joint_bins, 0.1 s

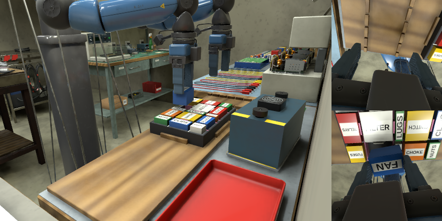R joints -38 5 93 0 -98 32, 388 20 115, 0 -1 -100, 10 -99 1, 60. L joints 4 -3 105 0 -102 -7, 416 241 131, 0 0 -100, -5 -100 0, 94. Torso joints 845. Base. Camera 699 -567 281, -51 79 -34, 85 53 -3

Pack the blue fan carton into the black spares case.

126 129 125 128 131 137 158 128 128 128 128 128 128 255 128 128 128 128
